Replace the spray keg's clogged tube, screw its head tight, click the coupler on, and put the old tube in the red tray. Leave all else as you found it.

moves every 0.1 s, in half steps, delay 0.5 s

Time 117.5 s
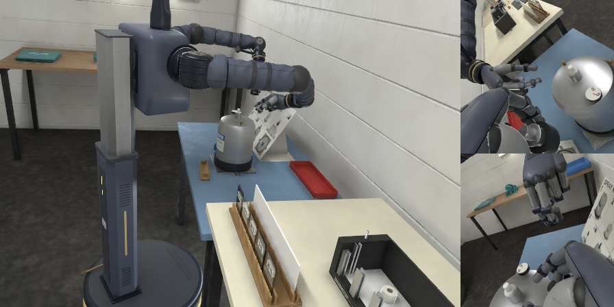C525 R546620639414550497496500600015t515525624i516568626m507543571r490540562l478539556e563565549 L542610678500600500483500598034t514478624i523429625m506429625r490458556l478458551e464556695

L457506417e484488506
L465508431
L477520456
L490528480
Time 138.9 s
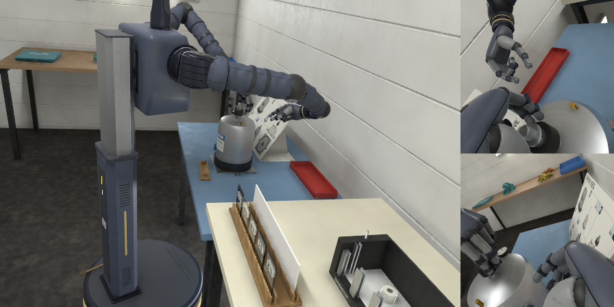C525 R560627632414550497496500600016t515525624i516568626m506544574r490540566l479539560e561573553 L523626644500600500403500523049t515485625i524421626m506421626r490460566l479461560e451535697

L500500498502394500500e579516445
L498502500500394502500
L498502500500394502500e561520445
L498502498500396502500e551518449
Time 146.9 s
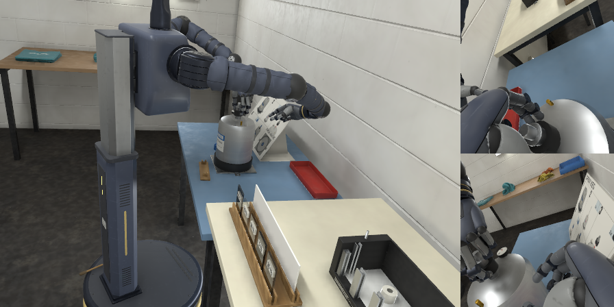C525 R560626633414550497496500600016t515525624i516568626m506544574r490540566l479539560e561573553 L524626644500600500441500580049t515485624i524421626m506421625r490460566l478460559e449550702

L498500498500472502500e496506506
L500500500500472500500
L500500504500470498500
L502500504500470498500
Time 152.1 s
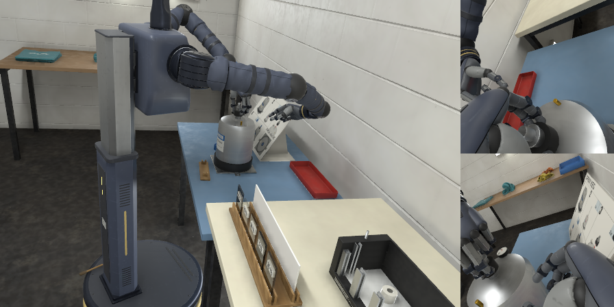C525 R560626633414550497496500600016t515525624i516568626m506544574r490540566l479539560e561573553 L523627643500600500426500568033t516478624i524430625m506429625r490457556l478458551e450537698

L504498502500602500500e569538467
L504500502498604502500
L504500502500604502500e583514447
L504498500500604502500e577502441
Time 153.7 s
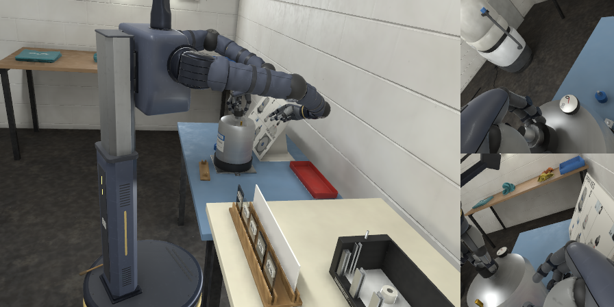C525 R560627633414550497496500600016t515525624i516568626m506544574r490540566l479539560e561573553 L524627644500600500594500465033t514478624i524430625m506429625r490457556l478458551e485558675

L498498498500494500500t500501500i500499500m500500501
L498498498500488500500t500502500i500498500m500499500
L500500498500478500500t500502500i500497500m500497500
L500500498500450500500t500503500i500496500m500496499e494506508
L500500500500416500500t500505500i499493500m500494500r500501502l500501501
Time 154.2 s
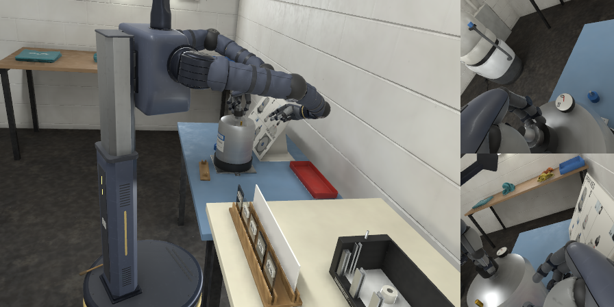C525 R560627633414550497496500600016t515525624i516568626m506544574r490540566l479539560e561573553 L524627644500600500591500459033t514478624i524430625m506429625r490457556l478458551e485557674

L500500502500398500500t501504500i499494500m500496500r500500504l500502505e475514532
L498500502500396500500i500497500r500501504l500501504
L498498502500396500500r500503504l500500504e453510551
L498500502500394500500r500503504l501501504
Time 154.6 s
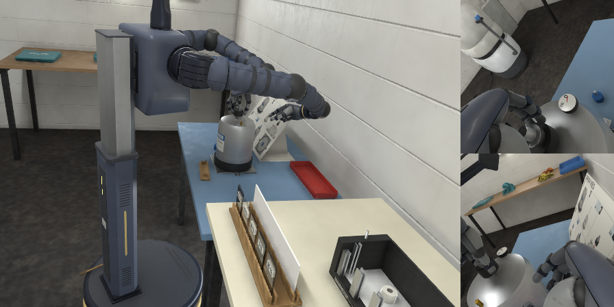C525 R560627633414550497496500600016t515525624i516568626m506544574r490540566l479539560e561573553 L523627644500600500594500465038t514481624i524428626m506427626r490457556l478458551e485558674

L498500500500394498500r500502504e431502563
L498500500498394498500r500500502l501501503
Re500500500 L498498502498394498500r500500502e419488555
L498500500500394498500
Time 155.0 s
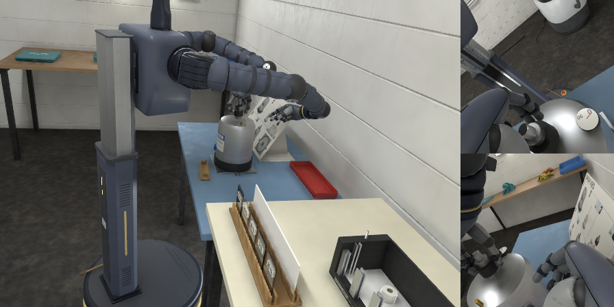C525 R560627633414550497496500600016t515525624i516568626m506544574r490540566l479539560e561573553 L524627644500600500593500537049t515485624i524421626m506421625r490457560l478460554e480561681

L500498500500398498500r500499502e429470537
L498498500498402498500r500499501
L498498498498416498500e458434511
L498500498500438498500
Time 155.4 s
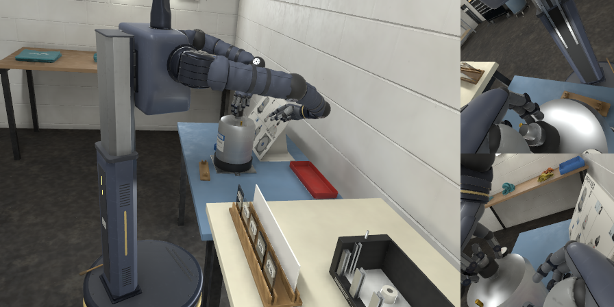C525 R560626633414550497496500600016t515525624i516568626m506544574r490540566l479539560e561573553 L524627644500600501546499589049t515485624i524421626m506421625r490461564l479461558e466562694

L500498500500450498500
L500500498500454500500e510422476
L500500498500456500500
L500498500500462500500e535404443
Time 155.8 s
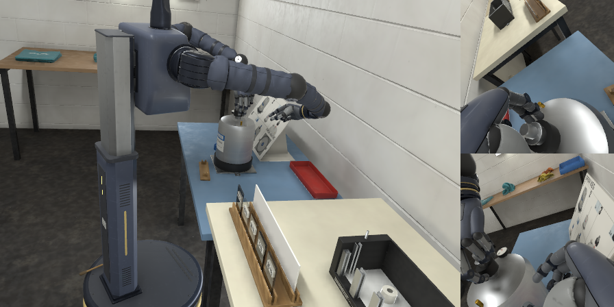C525 R560626633414550497496500600016t515525624i516568626m506544574r490540566l479539560e561572553 L524627644499600501461499592049t515485624i524421626m506421625r490460566l479461559e451555702

L498498498500470502500e525438458
L498500498500472502500e504488492
L498502500500472500500
L500500504500472498500
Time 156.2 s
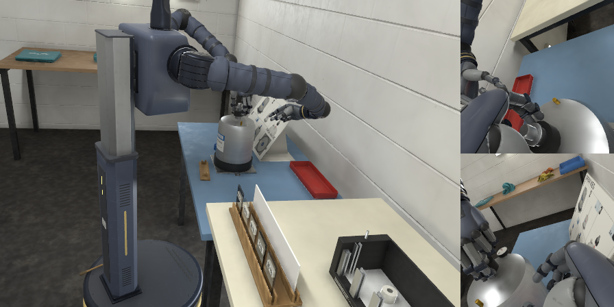C525 R560627633414550497496500600016t515525624i516568626m506544574r490540566l479539560e561573553 L524627644500600500426500567049t515485624i524421626m506421625r490460566l479461559e450539699

L500498504500474498500
L502498500500474500500
L502500496500470500500
L500502498500444500500
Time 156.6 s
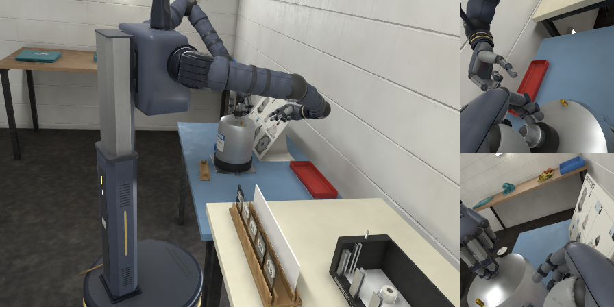C525 R560627632414550497496500600016t515525624i516568626m506544574r490540566l479539560e561573553 L523627643499600500412499547049t515485624i524421626m506421625r490460566l479461559e454527692

L500500500500412500500
L500498502500396500500e564530475
L500500500500394500500
L502500496502394500500e587514447
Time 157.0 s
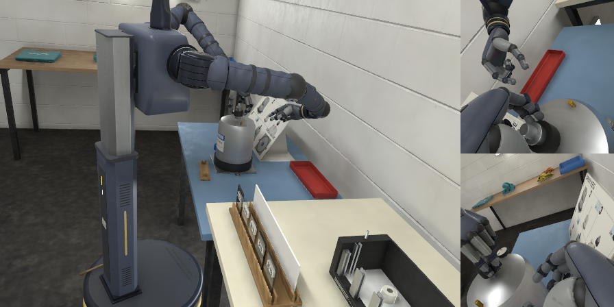C525 R560627633414550497496500600016t515525624i516568626m506544574r490540566l479539560e561573553 L523627644500600500405500531049t515485624i524421626m506421625r490460566l479461559e451536698

L500502496502394502500
L500500498502394502500e573522445
L498500500500396502500e565516441
L498500500500396502500e555518445
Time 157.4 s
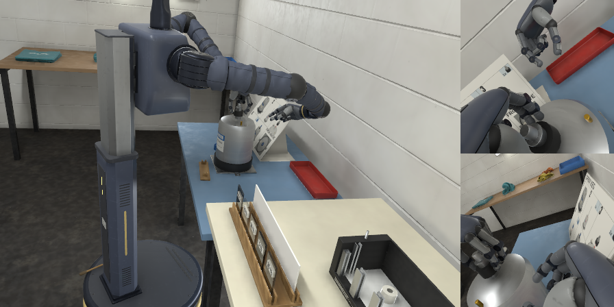C525 R560626633414550497496500600016t515525624i516568626m506544574r490540566l479539560e561573553 L523627644500600499405499470049t515485624i524421626m506421625r490460566l479461559e457545697

L500500498500398502500
L500502498500434502500
hold
L498500500
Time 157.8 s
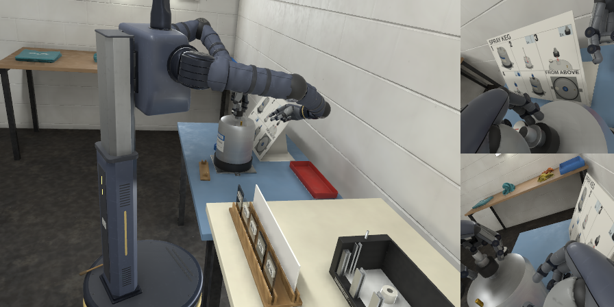C525 R560627632414550497496500600016t515525624i516568626m506544574r490540566l479539560e561573553 L524627644501600499447500415049t515485624i524421626m506421625r490460566l479461559e474549686

L498500500500500500500
hold
Lt500497500i500504500m500504500
L500500500500502500500t500495500i500505500m500505500
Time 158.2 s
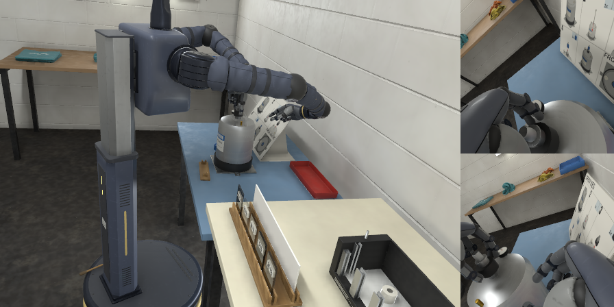C525 R560627632414550497496500600016t515525624i516568626m506544574r490540566l479539560e561573553 L524627644500600500522500403049t515485624i524421626m506421625r490460566l479461559e482554678

L498500500500504500500t500495500i500506500m500505500
L498498500500508500500t500496500i500506500m500505500
L500498500500512500500t500496500i500506500m500505500
L500500500500522500500t500501500i500506500m500505500
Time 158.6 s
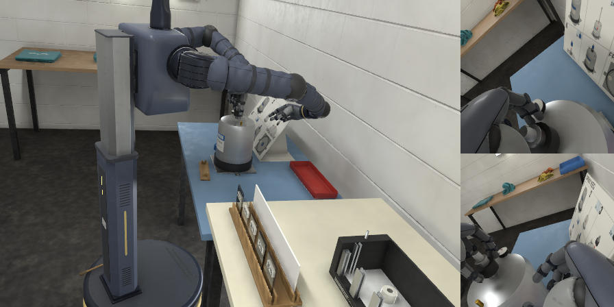C525 R560626633414550497496500600016t515525624i516568626m506544574r490540566l479539560e561573553 L523627644500600500524500403049t515485624i524421626m506421625r490460566l479461559e482554677

L500500500500536500500t500496499i499503499m500502499e490482508
L500500498500562500500t500487497i499505498m500505497r500500498l500500498
L500500498500588500500t501477495i499509498m500508497r500500497
L498500500500600500500t501477495i499511498m500510497r500500497l501500497e451468543
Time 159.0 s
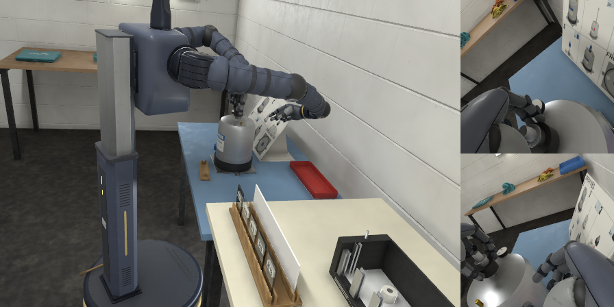C525 R560627633414550497496500600016t515525624i516568626m506544574r490540566l479539560e561573553 L524627644500600500521500402039t515481624i524427626m506426625r490460566l479461559e482554678

L498498500500604500500i498512497m500511497r500500497
L500500502500604500500i498512497r500500497l501499497e429476553
L500500502500602500500t500478494r500500497
L498500502500602500500r500500497l500500498e419484547
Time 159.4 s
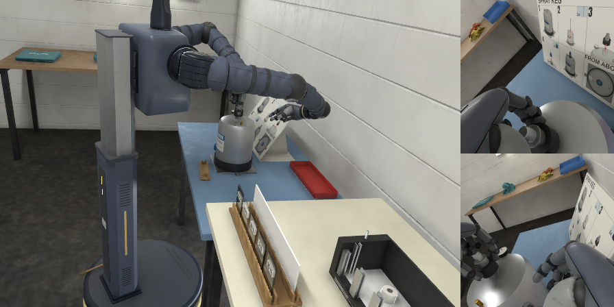C525 R560627633414550497496500600016t515525624i516568626m506544574r490540566l479539560e561573553 L524627644500600500490500400035t516480624i524430625m506429625r490460566l479461559e479551680

L498500502498604500500r500499497l500500498
L498500502498598500500e442470521
L498502502498590500500
L498500502498572500500t499478494r499499498l500499499
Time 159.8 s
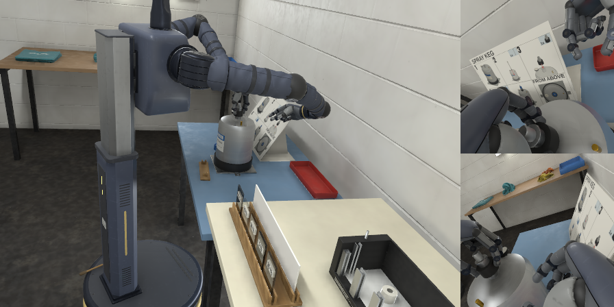C525 R560627632414550497496500600016t515525624i516568626m506544574r490540566l479539560e561573553 L524627644500600500423500436034t516479624i524431625m506430625r490460562l479461556e467545691

L500500502498542500500e514444470
L500500502498524500500
L500500502500520500500r500499499l500499499e521456466
L500500504500518500500e514476478
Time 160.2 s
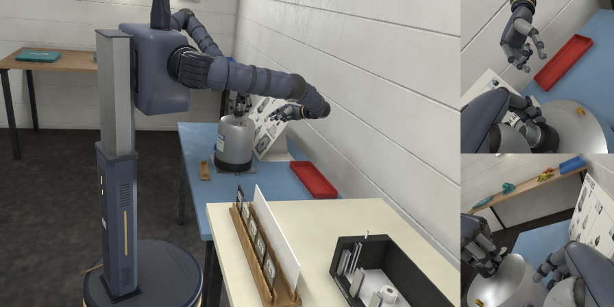C525 R560627633414550497496500600016t515525624i516568626m506544574r490540566l479539560e561573553 L523627643499600501400499509033t516478624i524430626m506429625r490459558l479460553e452540699

L502500502500518500500
L502500502500520500500
L502500502500520500500
L502500502500520500500
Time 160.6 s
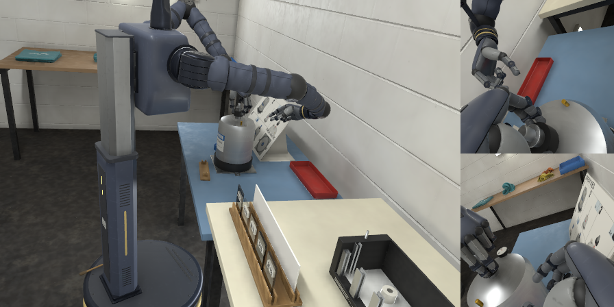C525 R560627632414550497496500600016t515525624i516568626m506544574r490540566l479539560e561573553 L523627643500600500411500546033t515478624i524430626m506429625r490458557l478459552e453528693

L502500502500520500500
L502500502500526500500
L502500504502544500500
L502500504500562500500
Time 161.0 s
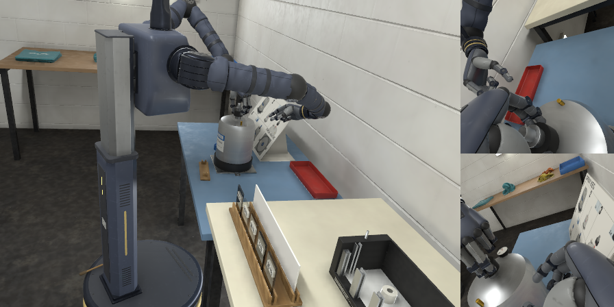C525 R560626632414550497496500600016t515525624i516568626m506544574r490540566l479539560e561573553 L523627643500600500419500559033t516478624i524431626m506429625r490458556l478458551e453530694

L502500504500574500500
L502500504500588502500e542556487
L502500502500598502500
L502500502500604500500e573528461
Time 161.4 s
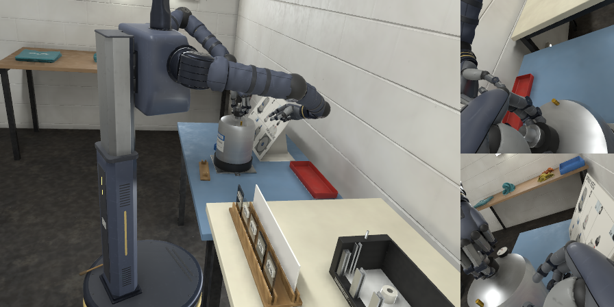C525 R560626632414550497496500600016t515525624i516568626m506544574r490540566l479539560e561573553 L523627643500600500428500569033t516478624i524431626m506429625r490458556l478458551e449542700

L502500502500606500500
L502500502500604502500e581508443
L502500500502604502500
L502500500502606500500e571496437
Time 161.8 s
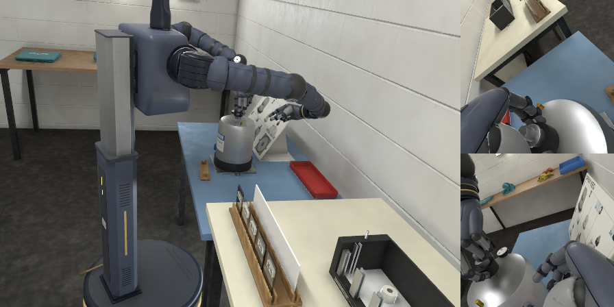C525 R560626632414551497496500600016t515525624i516568626m506544574r490540566l479539560e561573553 L523627644500600501479500598033t516478624i524430626m506429625r490458556l478458551e454557701

L502500500502606500500
L502500500504604500500e547488447
L502500500504604500500
L502500500502604500500e527478464
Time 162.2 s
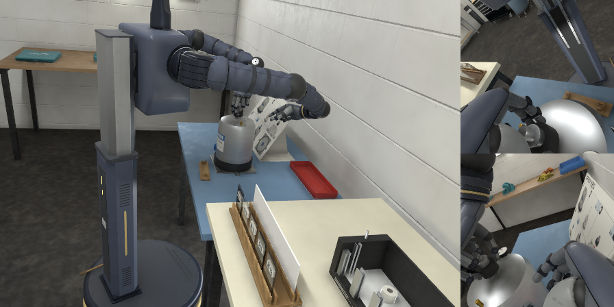C525 R560627633414550497496500600016t515525624i516568626m506544574r490540566l479539560e561573553 L523627644501600499546500589033t516478624i524430626m506429625r490458556l478458551e469562691

L502500498502592502500
L500498498502552502500
L500498498502516500500
hold
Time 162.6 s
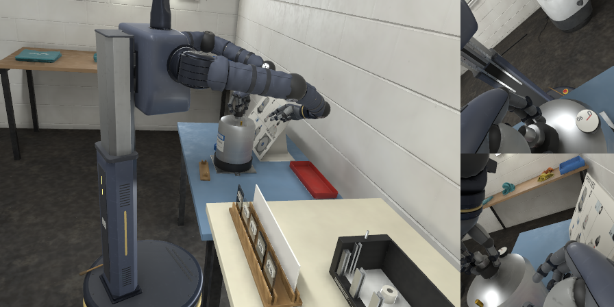C525 R560627633414550497496500600016t515525624i516568626m506544574r490540566l479539560e561573553 L523627644501600499598500520033t516478624i524430626m506429625r490458556l478458551e481561679

hold
L500500500502498500500t499486497i499508498m500508498
L500500500500494500500t500497500i500502500m500502500
L500498498500484500500t500501500i500499500m500499500
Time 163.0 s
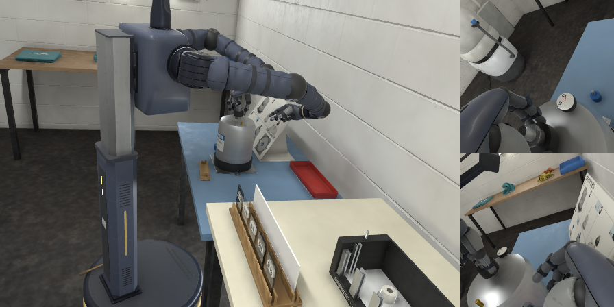C525 R560627633414550497496500600016t515525624i516568626m506544574r490540566l479539560e561573553 L523627644500600499592500461033t516478624i524430626m506429625r490458556l478458551e485557674

L500500500500470498500t500502500i500497500m500498500
L500500500500440498500t500503500i500496500m500497500
Re500498500 L500500498500412500500t500505500i500493500m500495500r500500501l500500501e482514524
L500500500500398500500i499493500m500495500r500500503l501502503
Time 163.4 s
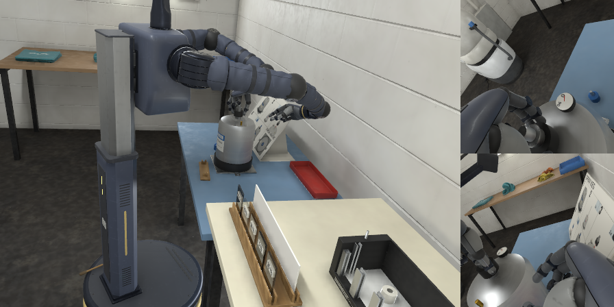C525 R560627633414550497496500600016t515525624i516568626m506544574r490540566l479539560e561573553 L523627644500600500591500460034t515478624i524430626m506429625r490458556l478458551e485557673

L500500502500396500500i499496500r500501503l501502505e463512547
L498500502498396500500m500499499r500502507l500501504
L498500502498396498500e441504561
L498500500500396498500r500500504l500500502
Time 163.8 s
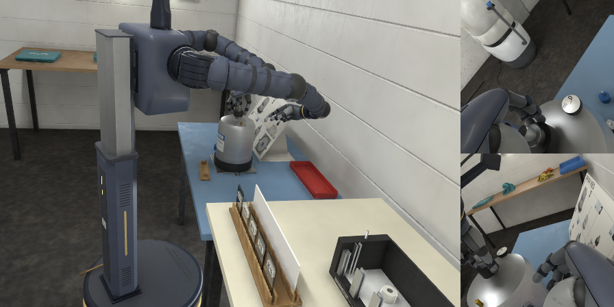C525 R560627632414550497496500600016t515525624i516568626m506544574r490540566l479539560e561573553 L524627644500600500599500485040t515481624i524427626m507426626r490458556l478458551e484560675

L498498500500396500500r500500502e423492559
Re500504496 L498498500498394500500r500500502l501500502
L498500500498396498500e419480547
L498500500500398498500
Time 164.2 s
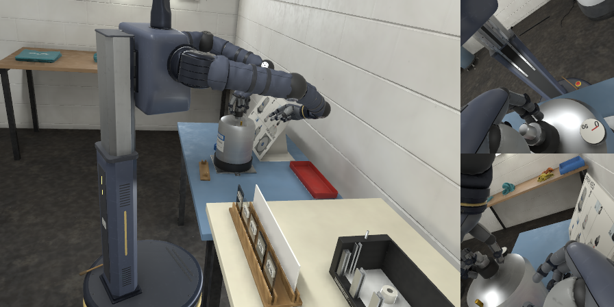C525 R560627633414550497496500600016t515525624i516568626m506544574r490540566l479539560e561572553 L524627644500600500580500560049t515485624i523421626m507421626r490459561l478460556e477562685

L500498500500402498500l500501501e442448523
L500498498500422498500
L500498498500442498500
L500500498500452498500e498434488
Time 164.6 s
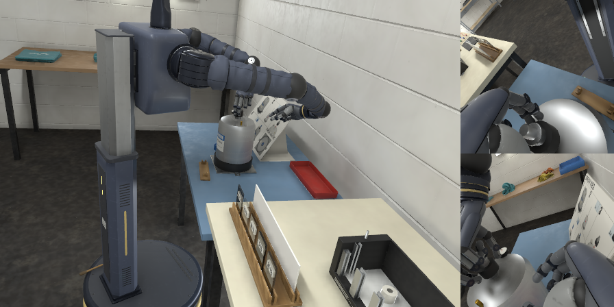C525 R560626633414550497496500600016t515525624i516568626m506544574r490540566l479539560e561573553 L524627644499600501513499599049t515485624i523421626m507421625r490460565l478460558e461561697

L500500498500454498500e517406468
L498500500500456500500e529400454
L496498500500462500500e523426458
L498498498500468502500
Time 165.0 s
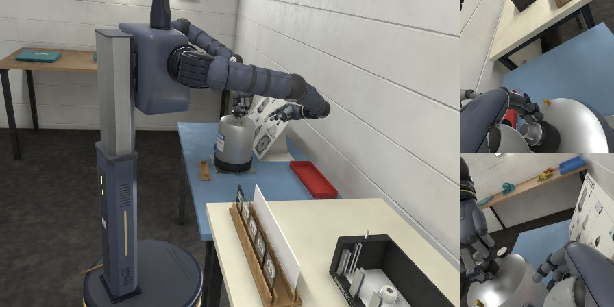C525 R560626633414550497496500600016t515525624i516568626m506544574r490540566l479539560e561573553 L524627644499600500450499587049t515485624i523421626m507421625r490460566l479461559e449551702

L500500498500470502500
L500502502500468500500e479556534
L500500504500468498500e477566536
L500498502500468498500
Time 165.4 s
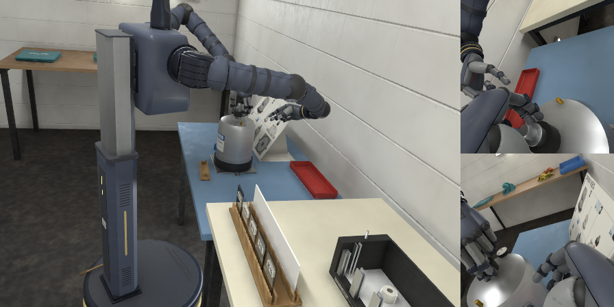C525 R560627633414550497496500600016t515525624i516568626m506544574r490540566l479539560e561573553 L524627644500600500419500559049t515485624i523421626m507421625r490460566l478461559e452533696

L500500498500452500500
L502500498500424500500
L502500500500404500500e552532481
L500500500500396500500
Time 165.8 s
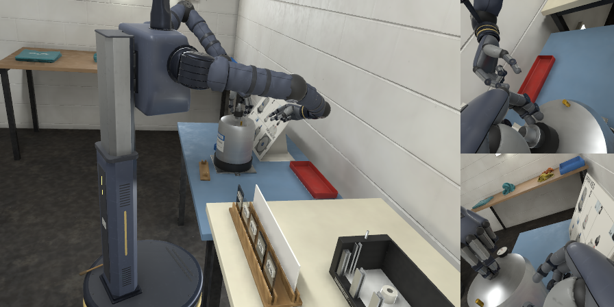C525 R560627632414550497496500600016t515525624i516568626m506544574r490540566l479539560e561573553 L523627643499600500409499541049t515485624i523421626m507421625r490460566l478461559e451535697

L500500498502396500500e587518451
L500500498502396502500
L500500498502418502500
L498502498502460502500e532504478
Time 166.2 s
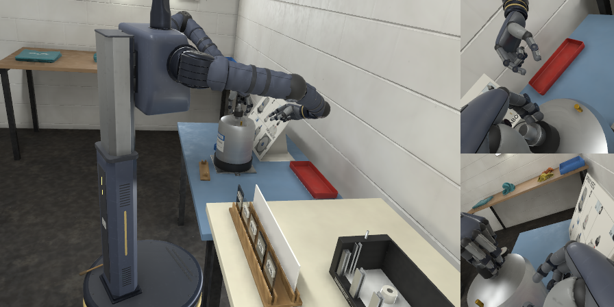C525 R560627633414550497496500600016t515525624i516568626m506544574r490540566l479539560e561573553 L523627644499600500400499508049t515485624i523421626m507421625r490460566l478461559e451546701

hold
hold
hold
L500500498500502500500t500495500i500505499m500505500
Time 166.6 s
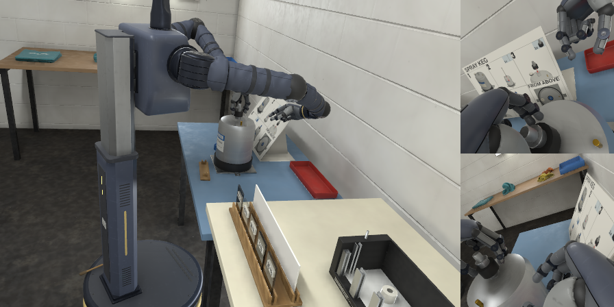C525 R560626633414550497496500600016t515525624i516568626m506544574r490540566l479539560e561573553 L524627644501600500430500428049t515485624i523421626m507421625r490460566l478461559e467551692

L502500498500506500500
L500500500500510500500t500495500i500505500m500505500
L498500500500514500500t500496500i500504500m500505500
L498500500500522500500t500501500i500504500m500504500
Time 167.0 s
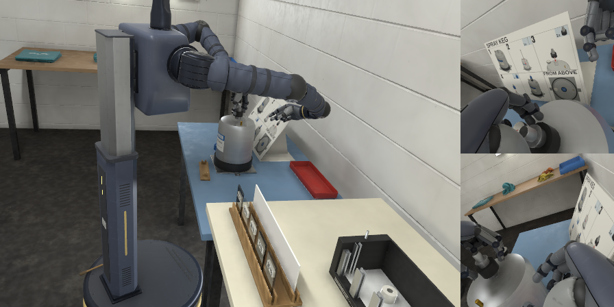C525 R560627633414550497496500600016t515525624i516568626m506544574r490540566l479539560e561573553 L523627644500600500444500417049t515485624i523421626m507421625r490460566l478461559e471552689

L500500502500536500500i500505500m499500500
L500500500498560500500t500492498i500503499m500503499e452486531
L500500498498584500500t502475494i499510498m500510497r500500497l501499498
L498498500500594500500t503463488i498516495m500517494e425484541
